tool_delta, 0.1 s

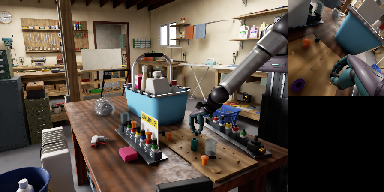R 257 402 925, 0 100 0, -54 0 84, 15, tips 15 30 124, 24 59 126, 6 60 125, -10 40 66, -22 39 59. Base. Camera 435, -1 22 97, 100 3 0

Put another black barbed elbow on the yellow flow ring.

R500500497500500500485t501509498i499500499m500497499r500500498l501500498 B500500500
